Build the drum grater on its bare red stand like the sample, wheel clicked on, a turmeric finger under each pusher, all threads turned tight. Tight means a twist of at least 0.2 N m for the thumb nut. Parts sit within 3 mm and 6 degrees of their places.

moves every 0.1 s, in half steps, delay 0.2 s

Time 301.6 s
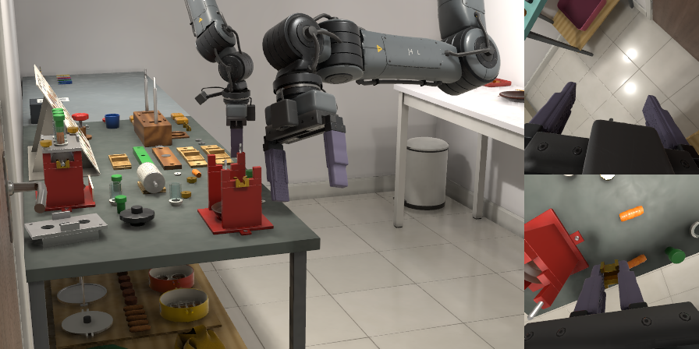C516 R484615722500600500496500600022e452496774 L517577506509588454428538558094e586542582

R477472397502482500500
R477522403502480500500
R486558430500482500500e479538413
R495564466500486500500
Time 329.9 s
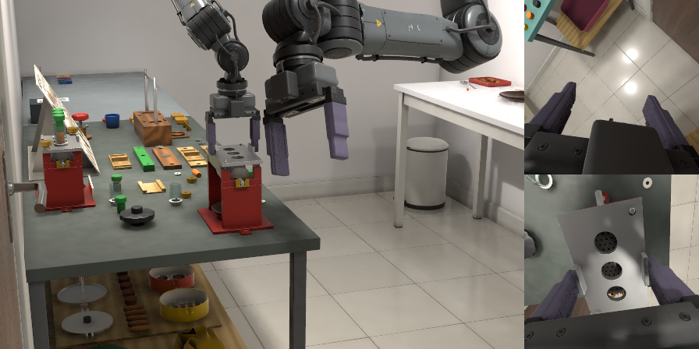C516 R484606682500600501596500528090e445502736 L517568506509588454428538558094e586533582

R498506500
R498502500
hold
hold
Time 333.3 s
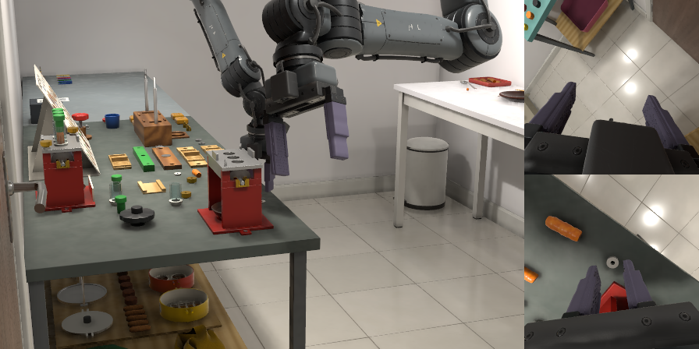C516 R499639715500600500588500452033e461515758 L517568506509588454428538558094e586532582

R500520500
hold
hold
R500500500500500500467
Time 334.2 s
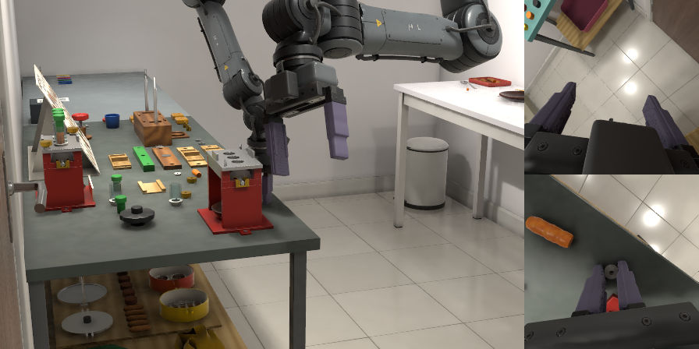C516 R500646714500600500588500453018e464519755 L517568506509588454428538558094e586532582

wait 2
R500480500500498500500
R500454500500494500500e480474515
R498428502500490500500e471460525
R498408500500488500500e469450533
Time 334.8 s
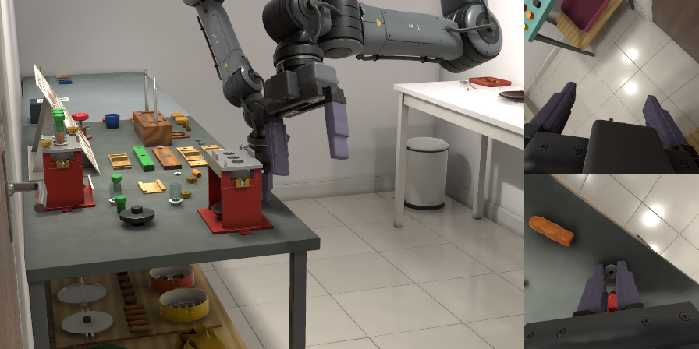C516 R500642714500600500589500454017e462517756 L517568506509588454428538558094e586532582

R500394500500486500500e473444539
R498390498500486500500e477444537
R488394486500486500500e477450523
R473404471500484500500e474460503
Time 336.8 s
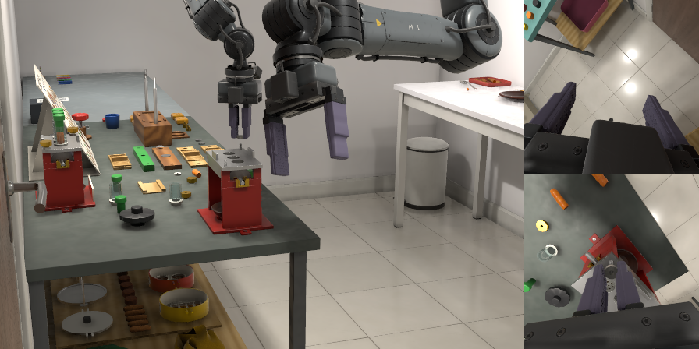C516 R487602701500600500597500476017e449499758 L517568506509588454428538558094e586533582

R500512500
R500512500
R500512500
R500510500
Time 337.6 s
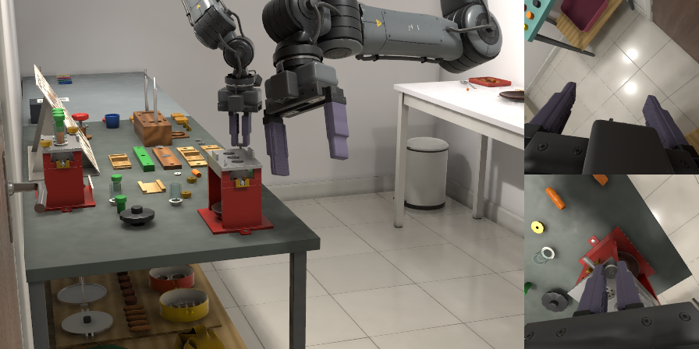C516 R487607701500600500597500476017e450501757 L517568506509588454428538558094e586533582

hold
hold
hold
R500500500500500500510
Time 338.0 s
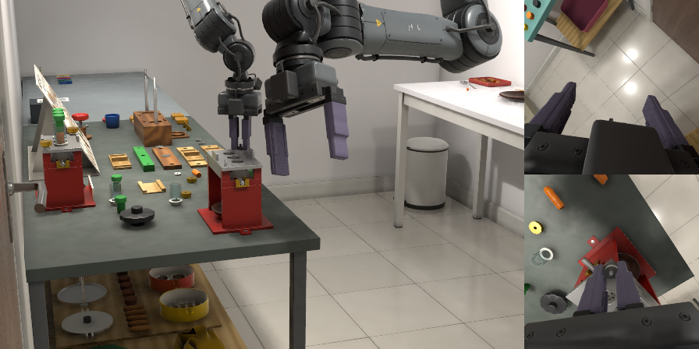C516 R487609701500600500597500476017e450501756 L517568506509588454428538558094e586532582

R500500500500500500509
hold
hold
hold
hold
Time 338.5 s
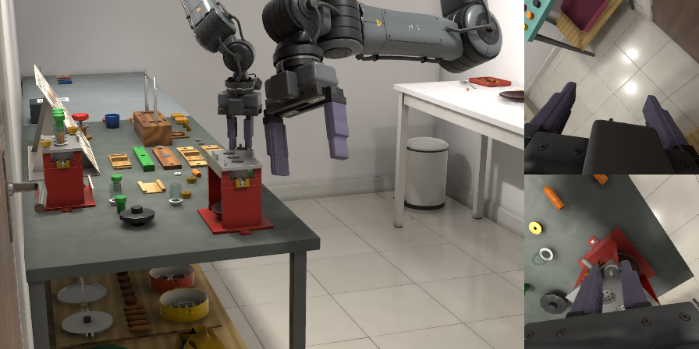C516 R487609701500600500597500476026e450501756 L517568506509588454428538558094e586532582

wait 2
R500478500500498500500
R496454504500496500507
R485446522500494500500
R473454545500492500500
R460492571500492500500
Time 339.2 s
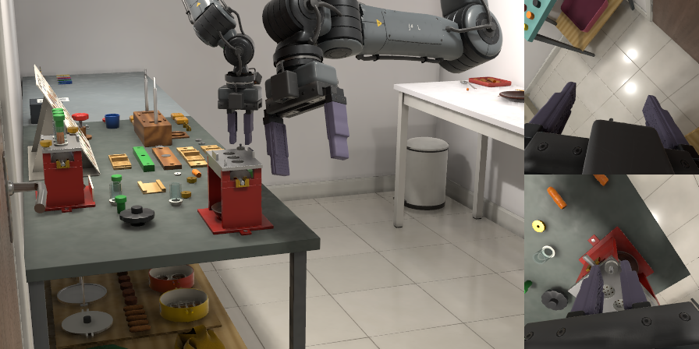C516 R487604701500600500598500478026e449499758 L517568506509588454428538558094e586532582

R449532586500492500500
R445550594500492500500
R445550592500492500500e526468553
R445550592500492500500e519472539
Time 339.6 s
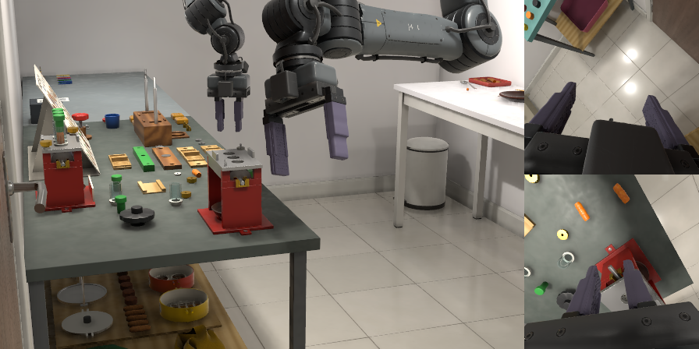C516 R479602715500600500599500484033e452489773 L517568506509588454428537558094e586532582

R445552592500492500500
R445552594500492502500
R445550592500492502500
R445550592500492500500
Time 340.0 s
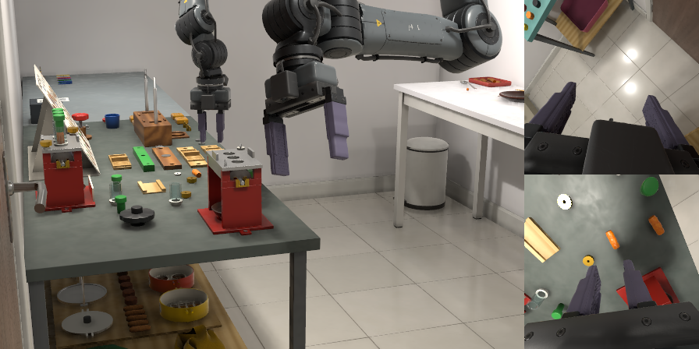C516 R467613735501600500599499490033e457484783 L517568506509588454428538558094e586532582

R445550592500492500500
R447550592500492500500
R447550592500492500500e498522486
R447548588500494500500e495530480
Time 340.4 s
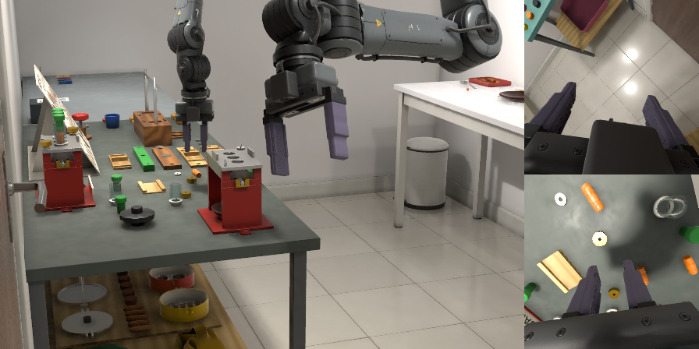C516 R455624756500600500600500496033e459484785 L517568506509588454428538558094e586532582

R450544580500494502500e499534478
R464532561500494502500
R475522541
R487512520
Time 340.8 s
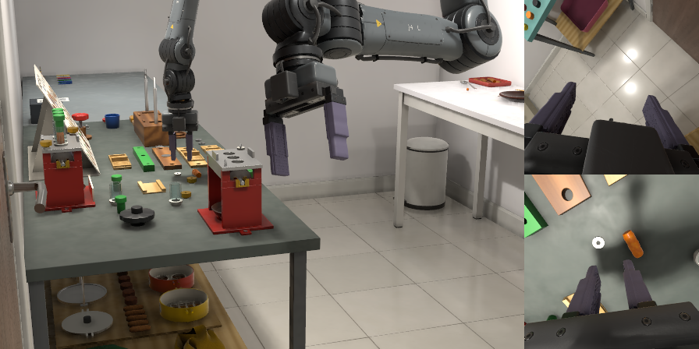C516 R443635775500600500600500501033e459491781 L517568506509588454428538558094e586532582

hold
hold
hold
R500518498
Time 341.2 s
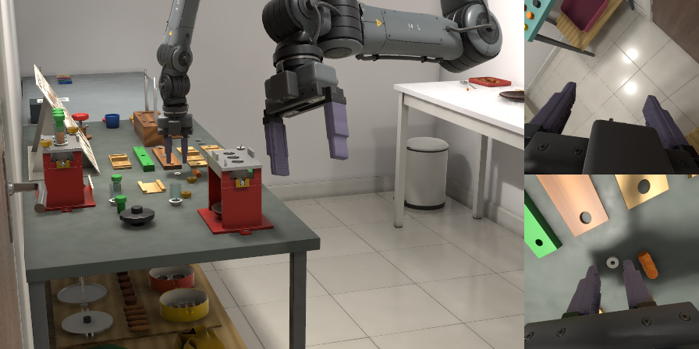C516 R440638780500600500600500503033e459494779 L517568506509588454428538558094e586532582

R502534496
R504540492
R502536498
R500522500
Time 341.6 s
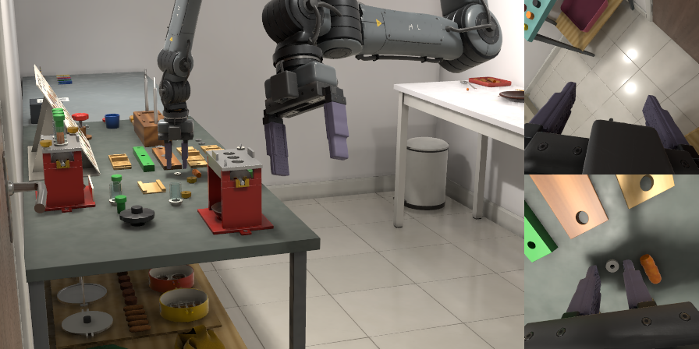C516 R441643780500600500600500503033e460498777 L517568506509588454428538558094e586532582

hold
hold
R500498502500500500467
hold
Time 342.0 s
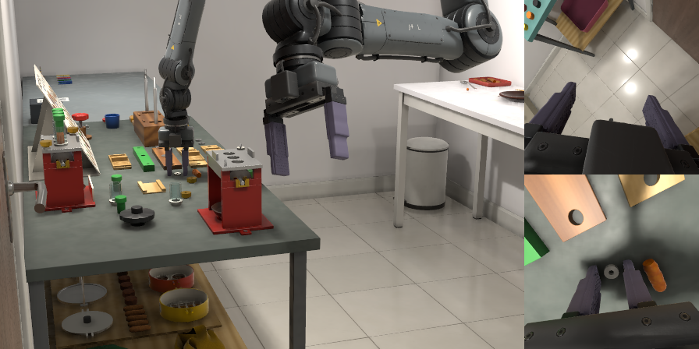C516 R440646780500600500600500503033e461504774 L517568506509588454428538558094e586532582

R500500500
hold
hold
hold
hold
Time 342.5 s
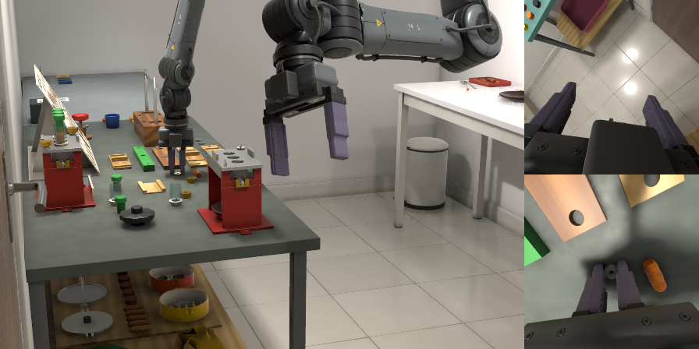C516 R440646780500600500600500503018e461503774 L517568506509588454428538558094e586532582

hold
R500478498500498500500
R502450494500494500500
R503422484500492500500
R511406464500490498500
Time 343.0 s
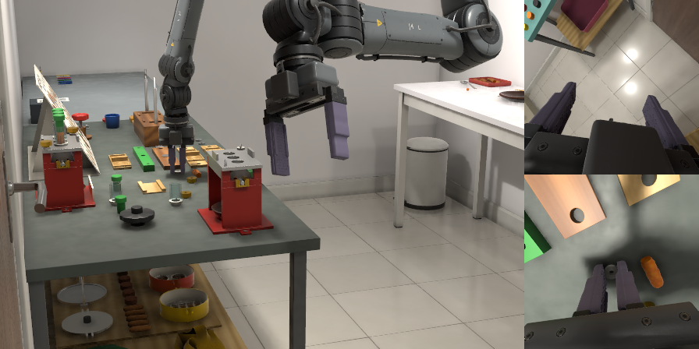C516 R441641779500600500600500505018e460498777 L517567506509588454428538558094e586532582

R522410437500488498500
R529426415500486500500
R537446399500484500500e494466508
R539462391500484498500
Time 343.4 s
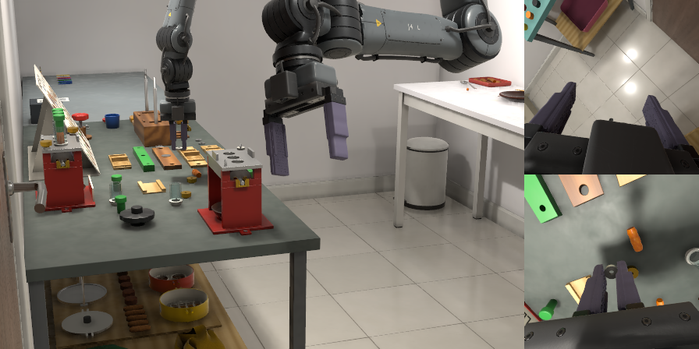C516 R444624769500600500599500512018e460484785 L516568506509588454428537558094e586532582

R538470387500486498500
R538474387500488500500
R538474387500488500500
R538474387500488500500e468520451
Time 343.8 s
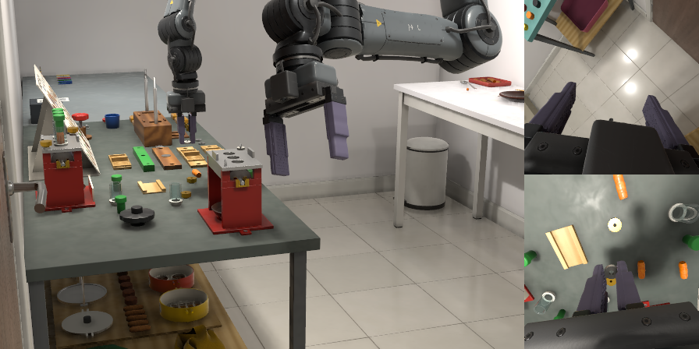C516 R452615746500600500597500523018e458480785 L517568506509588454428538558094e586533582

R538474387500488500500
R538474387500488498500
R540474387500488498500
R539474389500488500500
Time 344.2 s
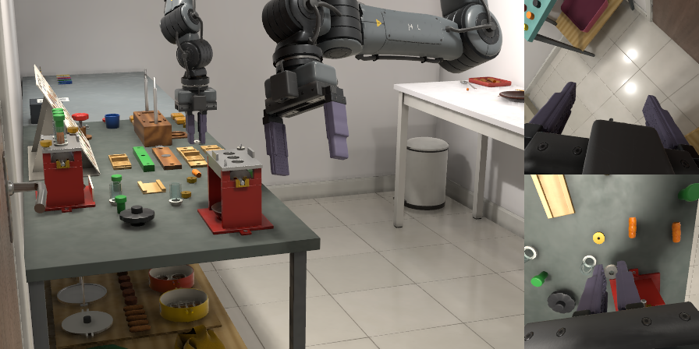C516 R460610721500600500595500532018e451485775 L517568506509588454428538558094e586532582

R539474389500488500500e469528403
R539474389500488500500e473524393
R539474389500488500500e481524389
R539474389500486500500e488522384
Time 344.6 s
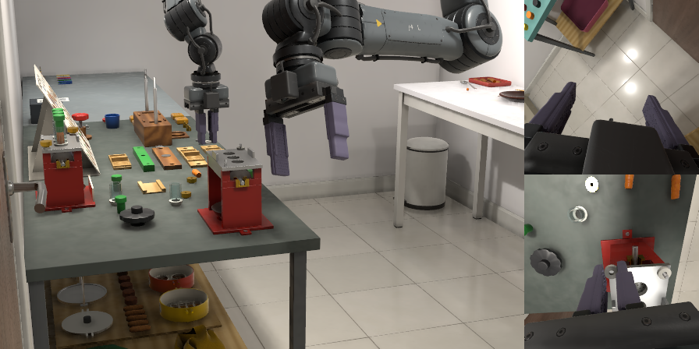C516 R469604696500600500591500540018e445491757 L517568506509588454428538558094e586533582

R537478391500486500500
R535484399500486500500
R528498425
R517508453500496500500
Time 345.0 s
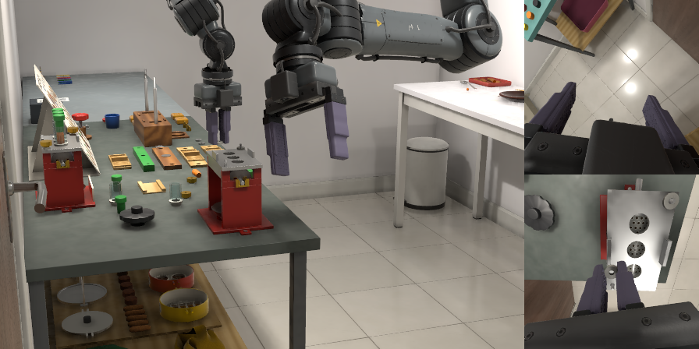C516 R477599672500600500587500550018e442496732 L517568506509588454428538558094e586532582

R507508480
hold
R500500500
hold
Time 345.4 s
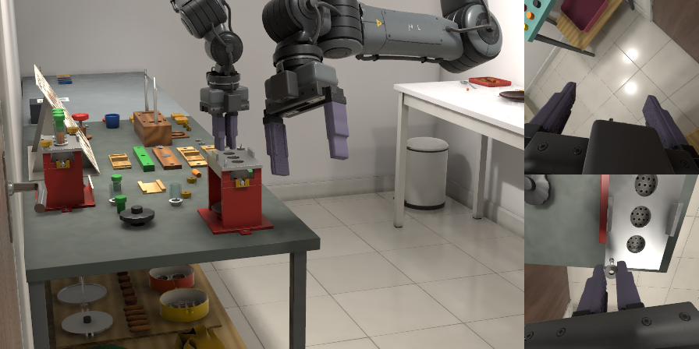C516 R480599663500600500585500552018e444499720 L517568506509588454428538558094e586532582

R500502500
R500504500
R500508502
R500510500
R500512500
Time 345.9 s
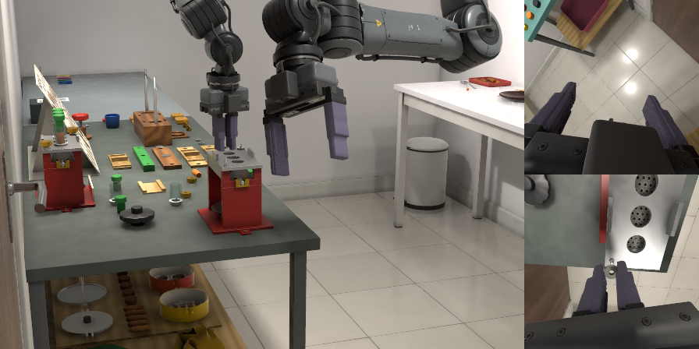C516 R480600663500600500585500552018e444500720 L517568506509588454428538558094e586532582

R500510500
R500510500
R500512500
R500512500
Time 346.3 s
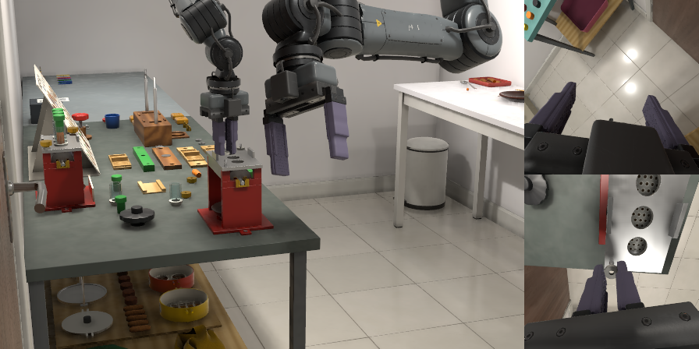C516 R480602663500600500585500552018e444501720 L517568506509588454428538558094e586532582

R500510500
R500510500
R502512500
R502512500
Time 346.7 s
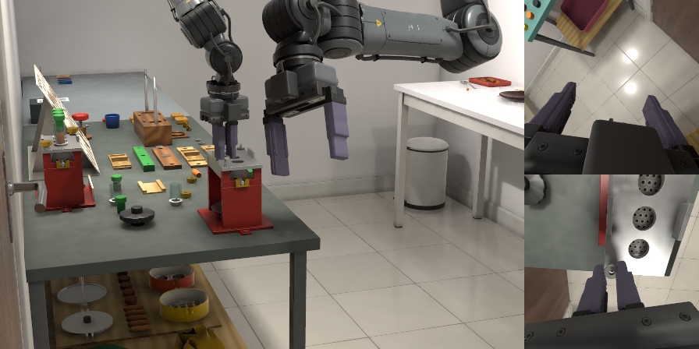C516 R480605663500600500585500552018e445502720 L517568506509588454428538558094e586532582

R500512500
R498510500
R500510500
hold
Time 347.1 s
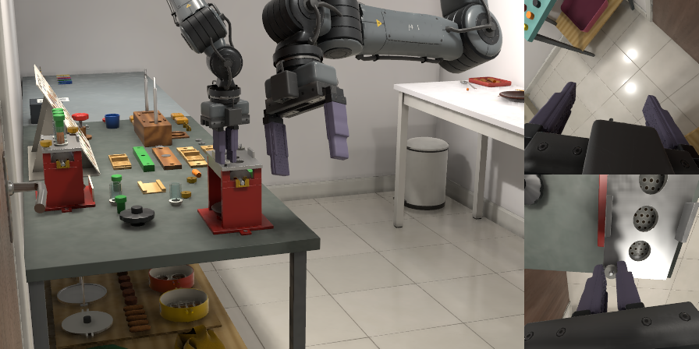C516 R480607663500600500585500552018e446503719 L517568506509588454428538558094e586532582

hold
hold
R500500500500500500510
R500500500500500500509
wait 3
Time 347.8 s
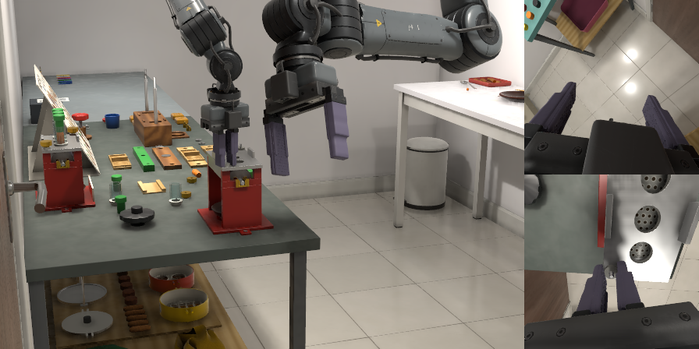C516 R480609663500600500585500552018e446504719 L517568506509588454428538558094e586532582

hold
hold
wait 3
R498478504500492500500e490482498
R492456514500480500515
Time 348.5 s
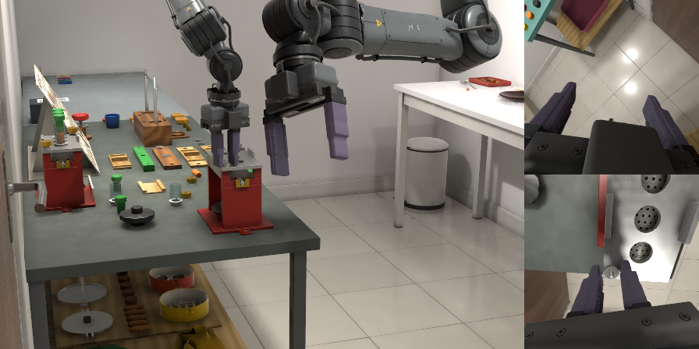C516 R480609663500600500585500552027e446504719 L517568506509588454428538558094e586532582

R477462543500470500500
R466480573500462500500
R457498597502456500500
R449508608500456500500
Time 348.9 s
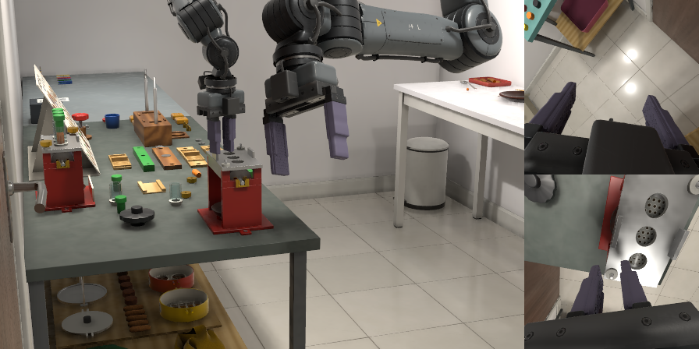C516 R477602670500600500575500566027e443498723 L517567506509588454428538558094e586532582

R448514614500456498500e497458606
R448514616500456500500e503454602
R445512612500456500500
R447514612500456500500
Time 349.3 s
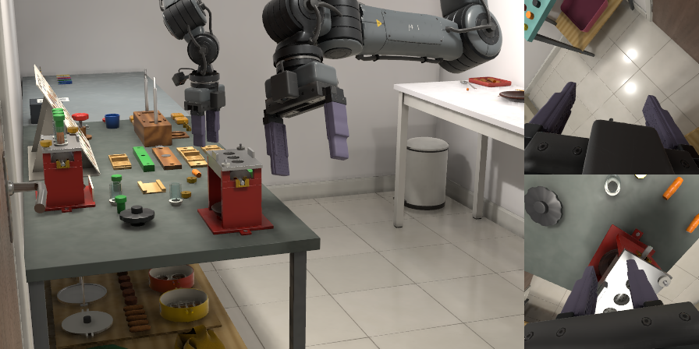C516 R466603693500600500549500587042e441490745 L517568506509588454428537558094e586533582

R449516612500454500500e533472593
R451524606500454500500e534482579
R464554577500454500500
R479588543500454500500e510544492
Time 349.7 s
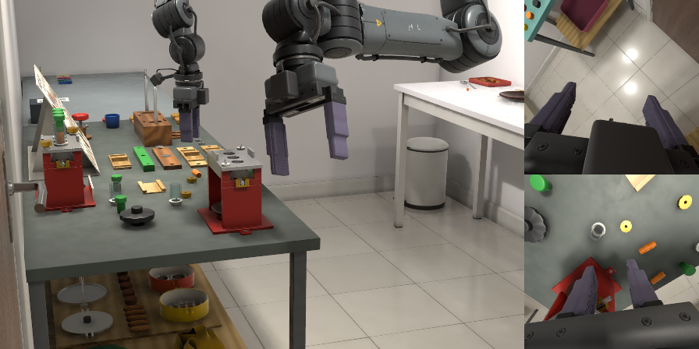C516 R454608721500600500514500599042e447481770 L517568506509588454428537558094e586532582

R492608514500456500500
R500612504500460500500
R500588500498468502500
R500556500498480502500
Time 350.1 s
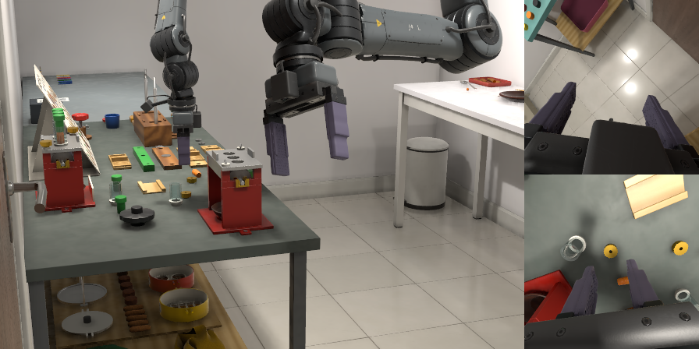C516 R451627727501600500484500599042e448489766 L517568506509588454428538558094e586533582

R498526502500490502500
hold
R500500498
hold
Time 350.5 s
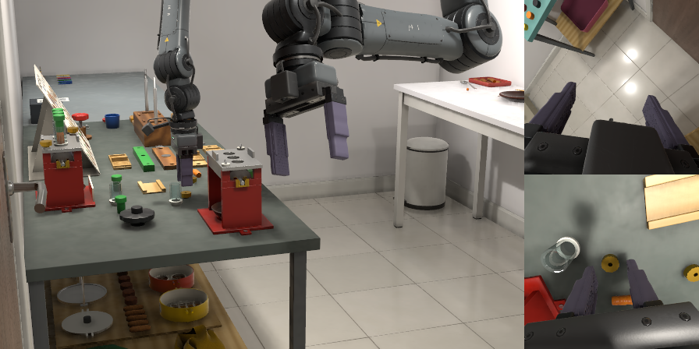C516 R451637727500600500471500596042e449499759 L517568506509588454428538558094e586533582

hold
hold
R500518500
R502536500
R506540498
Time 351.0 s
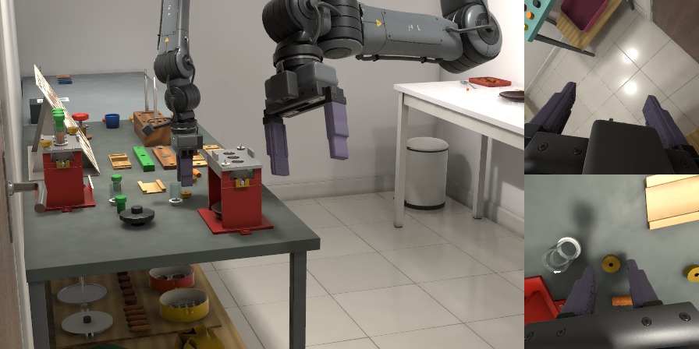C516 R451638726500600500471500596042e449499758 L517568506509588454428538558094e586533582

R502534498
R500520500
hold
R500500500
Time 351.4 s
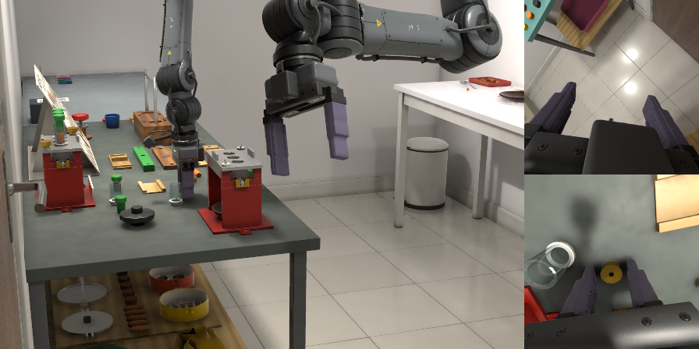C516 R452646726500600500471500596042e451505754 L517568506509588454428538558094e586533582

R500500500500500500460
hold
hold
hold
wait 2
